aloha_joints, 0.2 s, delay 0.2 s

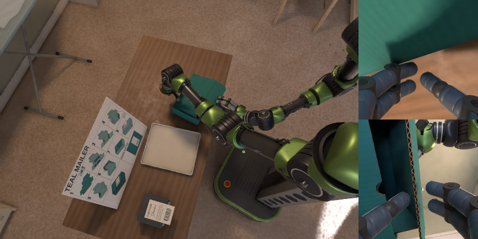R joints -54 -26 104 -58 -52 80, 426 -57 117, 99 3 13, -13 0 99, 18, tips 0 -18 145, 12 17 146, -12 18 146. L joints -20 36 54 -11 -79 -96, 647 -37 67, -10 -48 -87, 48 74 -46, 3, tips 0 11 146, 12 -10 146, -12 -9 147. Torso joints 698. Base. Camera 307 486 1197, 20 -31 -93, -86 -52 -1
[-0.353, 0.621, 0.938, -0.192, -1.379, -1.678, 0.03, 0.000, 0.011, 0.146, 0.012, -0.010, 0.146, -0.012, -0.009, 0.147, -0.945, -0.459, 1.816, -1.017, -0.906, 1.392, 0.15, 0.000, -0.018, 0.145, 0.012, 0.017, 0.146, -0.012, 0.018, 0.146, 0.698, 0.000, 0.000, 0.000]

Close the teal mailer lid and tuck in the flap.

[-0.353, 0.621, 0.939, -0.191, -1.379, -1.677, 0.03, 0.000, 0.011, 0.146, 0.012, -0.010, 0.147, -0.012, -0.010, 0.147, -0.913, -0.446, 1.811, -1.010, -0.883, 1.365, 0.16, 0.000, -0.019, 0.146, 0.012, 0.018, 0.146, -0.012, 0.018, 0.147, 0.698, 0.000, 0.000, 0.000]
